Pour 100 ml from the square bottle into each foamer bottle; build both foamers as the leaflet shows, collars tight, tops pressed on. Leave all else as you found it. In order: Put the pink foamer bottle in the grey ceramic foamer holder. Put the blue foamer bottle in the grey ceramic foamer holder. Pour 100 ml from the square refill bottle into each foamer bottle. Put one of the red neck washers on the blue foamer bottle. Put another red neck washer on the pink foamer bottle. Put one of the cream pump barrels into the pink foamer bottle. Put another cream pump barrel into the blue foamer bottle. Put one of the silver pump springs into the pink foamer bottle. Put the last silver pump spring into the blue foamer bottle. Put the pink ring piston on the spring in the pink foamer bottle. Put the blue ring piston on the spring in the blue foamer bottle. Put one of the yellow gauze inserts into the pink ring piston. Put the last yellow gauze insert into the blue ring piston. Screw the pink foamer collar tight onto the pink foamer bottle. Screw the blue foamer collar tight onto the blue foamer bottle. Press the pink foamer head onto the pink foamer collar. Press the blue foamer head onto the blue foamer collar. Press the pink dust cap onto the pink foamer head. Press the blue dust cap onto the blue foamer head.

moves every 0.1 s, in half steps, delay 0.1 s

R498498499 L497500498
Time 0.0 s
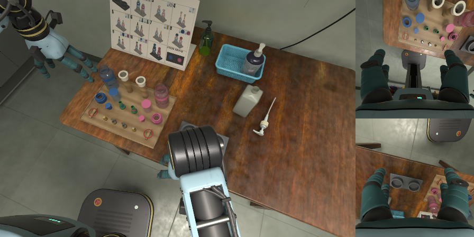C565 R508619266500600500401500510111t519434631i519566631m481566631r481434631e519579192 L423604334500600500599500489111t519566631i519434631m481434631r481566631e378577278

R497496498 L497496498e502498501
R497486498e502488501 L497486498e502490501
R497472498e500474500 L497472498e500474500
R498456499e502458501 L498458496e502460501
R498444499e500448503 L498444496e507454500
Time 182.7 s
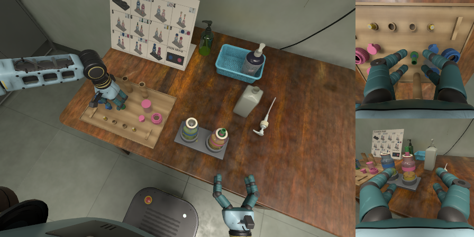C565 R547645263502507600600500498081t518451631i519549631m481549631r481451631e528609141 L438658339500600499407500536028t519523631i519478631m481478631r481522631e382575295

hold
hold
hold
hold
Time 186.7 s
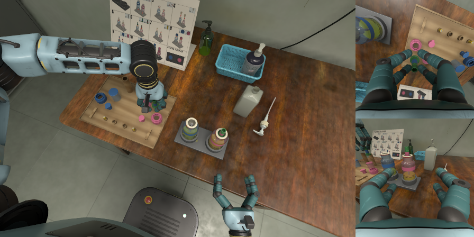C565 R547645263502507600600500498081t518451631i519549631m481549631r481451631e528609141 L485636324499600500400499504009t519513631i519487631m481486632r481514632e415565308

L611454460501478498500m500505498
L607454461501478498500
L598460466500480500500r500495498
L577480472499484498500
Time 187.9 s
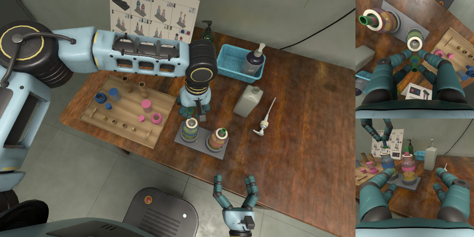C565 R547645263502507600600500498081t518451631i519549631m481549631r481451631e528609141 L514627315500600500401500485009t519513631i519487631m481486632r481514631e438562307

hold
Lm500507497
hold
Lr500493498
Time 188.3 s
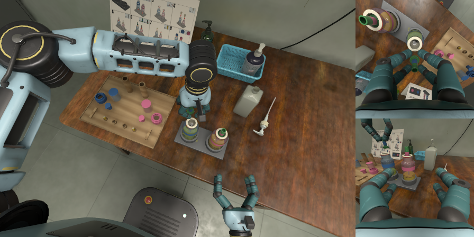C565 R547645263502507600600500498081t518451631i519549631m481549631r481451631e528609141 L514627315500600500401500485009t519513631i519487631m481487631r481514631e438562307

hold
hold
hold
L496498499r500493497
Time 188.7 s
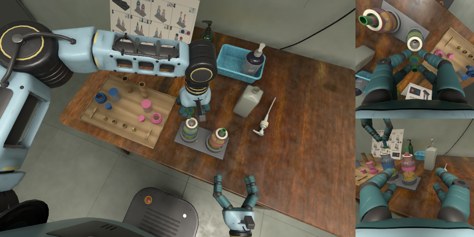C565 R547645263502507600600500498081t518451631i519549631m481549631r481451631e528609141 L514627315500600500401500485009t519513631i519487631m481487631r481514631e438562307

hold
Lr500492497
Lm500508498
L499500498
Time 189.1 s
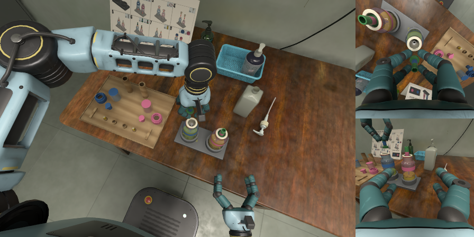C565 R547645263502507600600500498081t518451631i519549631m481549631r481451631e528609141 L513627315500600500401500485009t519513631i519487631m481487631r481513631e438562307

hold
Lm500508497
hold
Lr500492497
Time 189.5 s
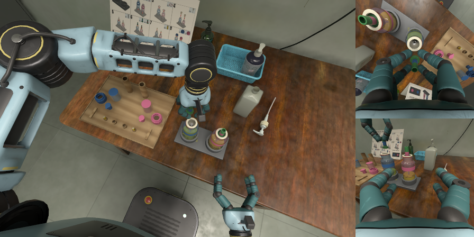C565 R547645263502507600600500498081t518451631i519549631m481549631r481451631e528609141 L513627315500600500401500485009t519513631i519487631m481487632r481513631e438562307

L498500492502498501500
L498502488504498501500
L499502484506500500500r500491497
L501502483508500500500
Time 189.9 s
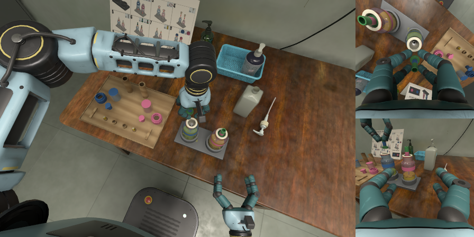C565 R547645263502507600600500498081t518451631i519549631m481549631r481451631e528609141 L513628314500600502401500484009t519513631i519487631m481487631r481513631e438561307

L502502485508500500500m500508496
L502504485509500502500
L502504485507500502500
L501504483507500502500m500509497
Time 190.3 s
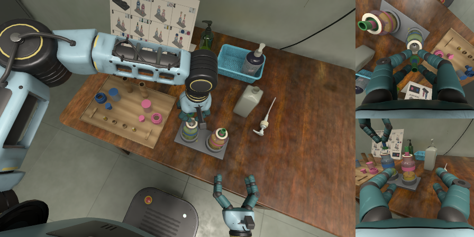C565 R547645263502507600600500498081t518451631i519549631m481549631r481451631e528609141 L514628312499600507401500484009t519513631i519487631m481487631r481513631e439560307

L501504483506500500500
L500504485508500500500
L499504484507500502500
L500502485507500502500
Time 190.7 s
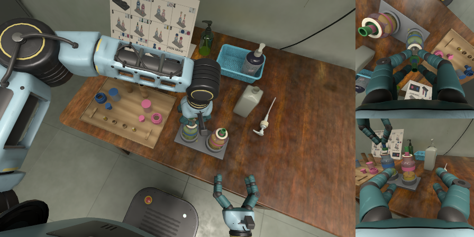C565 R547645263502507600600500498081t518451631i519549631m481549631r481451631e528609141 L514629309499599511401500484009t519513631i519487631m481487631r481513631e440560306

L502502485507500502500
L502502485508500500500r500490497
L501502483508500500500
L501502483508500500500
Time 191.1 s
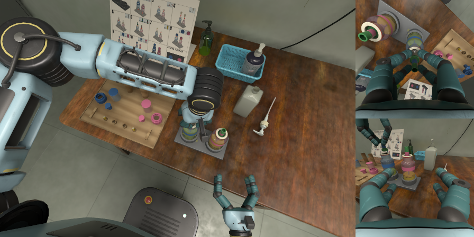C565 R547645263502507600600500498081t518451631i519549631m481549631r481451631e528609141 L515630307498599515401500484009t519513631i519487631m481487631r481513631e442559306

L502504485507500502500r500490496
L502508485507500502500m500510496
L500508487
L500508492
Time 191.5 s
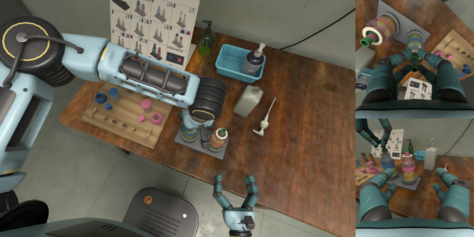C565 R547645263502507600600500498081t518451631i519549631m481549631r481451631e528609141 L515631304497598520401500484009t519513631i519487631m481487631r481513631e444558305

L498508494
L498506494
hold
L499502496496500499500
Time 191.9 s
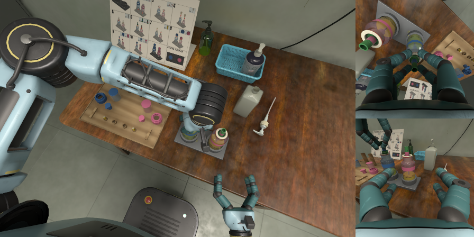C565 R547645263502507600600500498081t518451631i519549631m481549631r481451631e528609141 L515632304497598520401500484009t519513631i519487631m481487631r481513631e444559305

L498502499491500498500m500511496
L497504503487500498500
L496506507482500497500r500491495
L497508509480500496500
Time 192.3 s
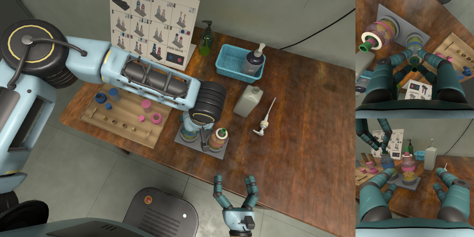C565 R547645263502507600600500498081t518451631i519549631m481549631r481451631e528609141 L515633304497599515401500484009t519513631i519487631m481487631r481513631e443561306

L497508509480500496500
L496508507480500496500
L495508506484500496500
hold
